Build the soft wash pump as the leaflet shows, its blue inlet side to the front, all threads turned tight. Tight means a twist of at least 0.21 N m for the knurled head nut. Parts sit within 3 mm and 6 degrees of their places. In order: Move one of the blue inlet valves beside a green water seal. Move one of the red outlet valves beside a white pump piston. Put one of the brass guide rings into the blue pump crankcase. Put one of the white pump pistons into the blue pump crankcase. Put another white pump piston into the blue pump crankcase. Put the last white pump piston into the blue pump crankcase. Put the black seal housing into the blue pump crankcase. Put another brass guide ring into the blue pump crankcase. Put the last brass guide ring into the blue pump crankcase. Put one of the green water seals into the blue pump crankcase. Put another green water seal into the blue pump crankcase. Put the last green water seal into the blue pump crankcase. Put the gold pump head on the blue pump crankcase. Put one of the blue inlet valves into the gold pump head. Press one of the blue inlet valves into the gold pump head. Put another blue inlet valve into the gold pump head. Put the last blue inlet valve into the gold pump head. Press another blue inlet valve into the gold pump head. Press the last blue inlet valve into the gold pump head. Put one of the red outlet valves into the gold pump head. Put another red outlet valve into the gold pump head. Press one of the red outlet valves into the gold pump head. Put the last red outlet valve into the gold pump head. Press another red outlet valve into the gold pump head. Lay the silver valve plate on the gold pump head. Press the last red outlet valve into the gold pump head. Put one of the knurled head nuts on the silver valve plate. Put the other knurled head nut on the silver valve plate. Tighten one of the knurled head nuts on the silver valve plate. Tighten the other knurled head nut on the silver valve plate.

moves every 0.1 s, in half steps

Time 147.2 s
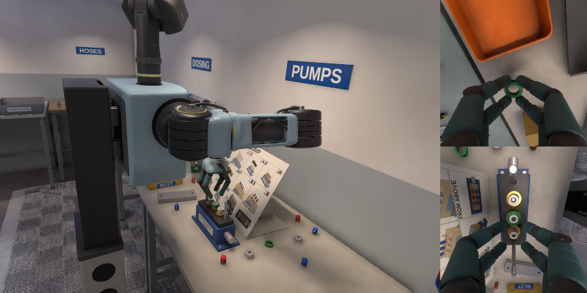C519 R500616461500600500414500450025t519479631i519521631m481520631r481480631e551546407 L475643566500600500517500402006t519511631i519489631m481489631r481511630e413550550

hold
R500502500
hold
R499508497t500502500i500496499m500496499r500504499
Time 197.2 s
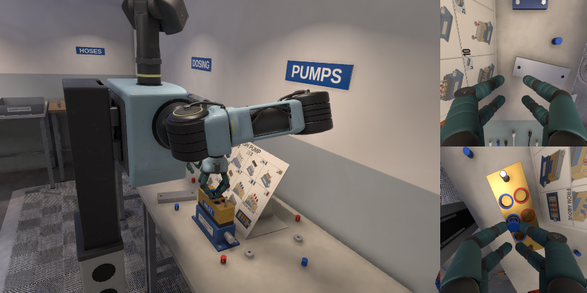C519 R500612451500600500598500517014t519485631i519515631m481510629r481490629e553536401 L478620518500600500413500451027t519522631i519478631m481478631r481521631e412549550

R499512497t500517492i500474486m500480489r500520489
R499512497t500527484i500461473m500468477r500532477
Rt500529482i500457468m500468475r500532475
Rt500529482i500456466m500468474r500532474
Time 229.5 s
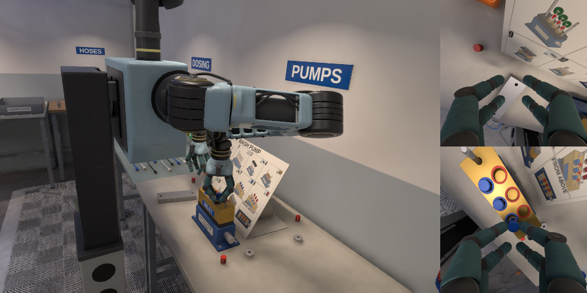C519 R504610443501600500600499492014t519485631i519515632m481511630r481489630e555535392 L480625525500600500579500439028t519522631i519478631m481478631r481522631e416543550

Rt500504499i501493497r500502499 L473536572502450501500
Rt500505499i501492497m500497499r500503499 L471538571500450500500
Rt500505498i501491497m500496499r500504499 L471540571502452501500
R498504499i501492497m500497499r500503499 L470544568502452501500
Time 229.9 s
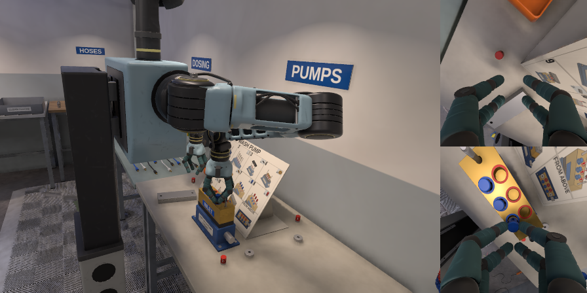C519 R504611443500600500600500492013t519485631i519515631m481508629r481492629e555535392 L476631537500600499593500463028t519522631i519478631m481478631r481522631e411541549

Rt500504499i501493498m500499500r500501500 L475546559503456499500
Rt500503499i501494498m500502500r500498500 L481546544501466498500
Ri501495498 L489538526501478498500
Ri501495499m500502501r500498501 L496524512
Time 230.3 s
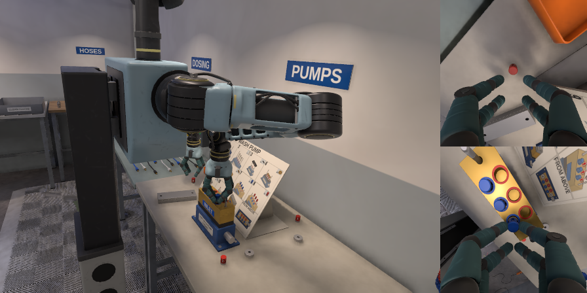C519 R503611443500600500600500492014t519485631i519515631m481509629r481491629e555536393 L473637544500600499598500481028t519522631i519478631m481478631r481522631e410542549

Ri501495498
Rt500505498i501492497m500498499r500502499 L500504500502498501500
Ri501491497m500497499r500503499
Ri501492497m500498499r500502499
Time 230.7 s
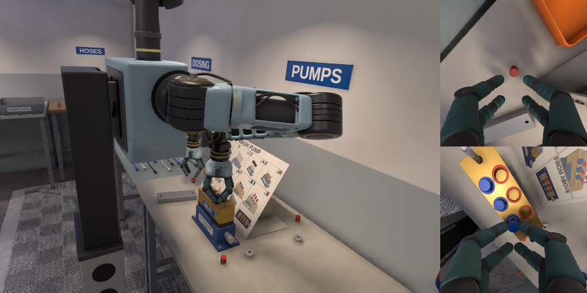C519 R503611443500600500600500492013t519485631i519515631m481508629r481492629e555536393 L473638545500600500599500483028t519522631i519478631m481478631r481522631e411543549

Ri501492497
hold
R499504497
R500504496 L502502496
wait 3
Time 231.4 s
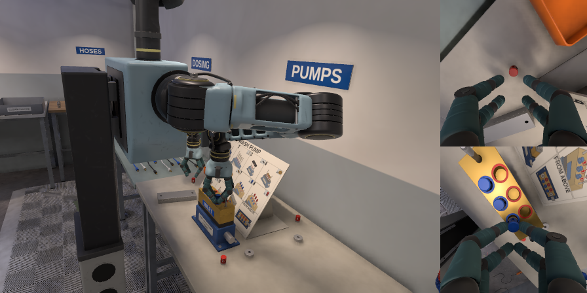C519 R503611443500600500600500492013t519485631i519515631m481508629r481492629e555536392 L473638544500600500598500483028t519522631i519478631m481478631r481522631e411543549

R498502499
hold
R497504501
R500506500
R500508500
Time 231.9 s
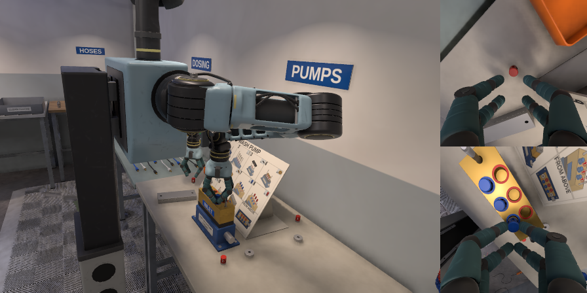C519 R503611443500600500600500492013t519485631i519515631m481508629r481492629e555536393 L473638544500600500598500483028t519522631i519478631m481478631r481522631e411543549

R499510497t500508498i501487495m500495498r500505498
R499512497t500517493i501473486m500481490r500519490
R499512497t500527485i500460472m500468477r500532477
Rt500529482i500457467m500466473r500534473
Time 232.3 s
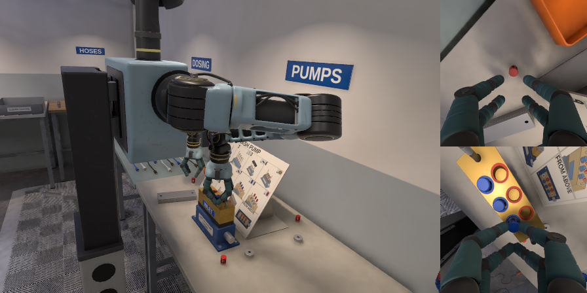C519 R503613443500600500600500492011t519487630i519514631m481505628r481495628e555536393 L473638544500600500598500483028t519522631i519478631m481478631r481522631e411543549

Rt500529483i500458468m500468474r500532474
Rt500527484m500468475r500531475
Ri500458469
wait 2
R498504499
R498506499
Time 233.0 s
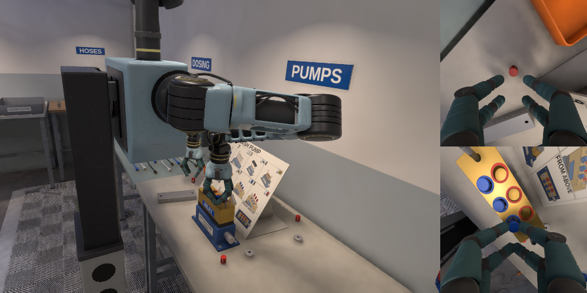C519 R503613443500600500600500492010t519487630i519514631m481505628r481495628e555537393 L473638544500600500598500483028t519522631i519478631m481478631r481522631e411543549

R498510499
R498514499
R498518499
R498522499
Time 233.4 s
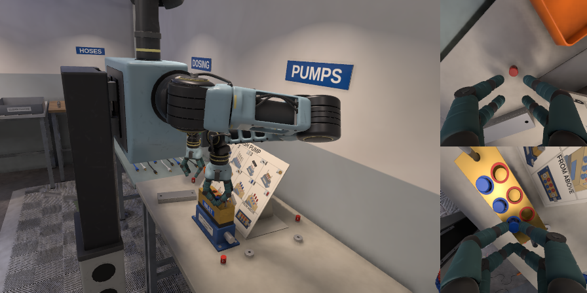C519 R503614443500600500600500492010t519487630i519514631m481505628r481495628e555537393 L473638544500600500598500483028t519522631i519478631m481478631r481522631e411543549

R499526497
R499528497
hold
R499518497
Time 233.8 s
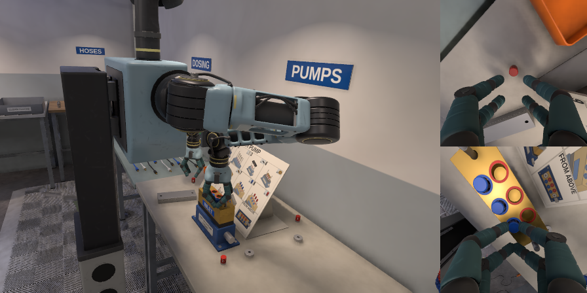C519 R503616443501600501600499492010t519487630i519514631m481505628r481495628e555538393 L473638544500600500598500483028t519522631i519478631m481478631r481522631e411543549

Rt500528483i500458468m500468474r500532474
hold
hold
R499510497t500515493i500475488m500481489r500518489
R499504497t500499500i500500501m500500501r500499500e503476499
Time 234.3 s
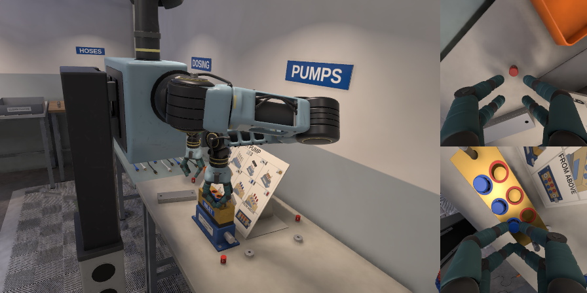C519 R503616443501600501600499492011t519487630i519514630m481505628r481495628e555538393 L473638544500600500598500483028t519522631i519478631m481478631r481522631e411543549

R501500498t500498500i500502500m500502500r500498500
R499494497t500496500i500504500m500504500r500496500
R496484498t500498500 L499500497
R492476498
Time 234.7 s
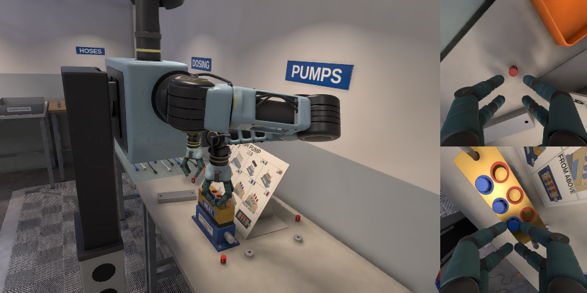C519 R503614443500600500600500492018t519483630i519517631m481509628r481491628e555537394 L473638544500600500598500483028t519522631i519478631m481478631r481522631e411543549

R478478499t500501500m500505501r500495501
R465486502t500500501i500501500m500507502r500493502
R470496502t500499501m500508502r500492502
R484502500t500498501r500494502
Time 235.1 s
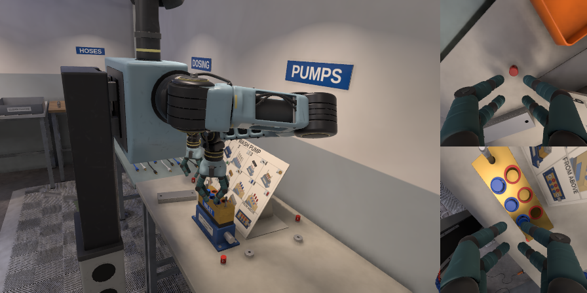C519 R498611443500600500600500492020t519482631i519518631m481515630r481485630e554536397 L473638544500600500598500483028t519522631i519478631m481478631r481522631e411543549

R496508498m500504501r500496501
R499510497r500497501
R499514497
R499516497i500501500m500501500
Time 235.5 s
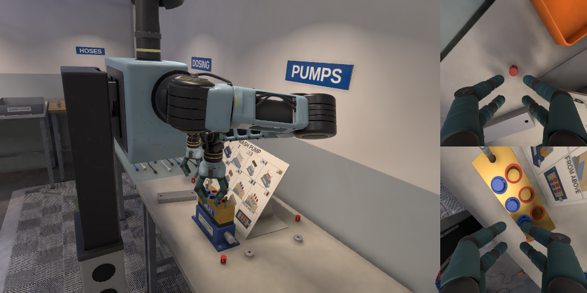C519 R498613443500600500600500492021t519481631i519518631m481518631r481482631e554537398 L473638544500600500598500483028t519522631i519478631m481478631r481522631e411543549

R499518497
R499522497m500501500
R499526497i500501501
R499528497i500502502
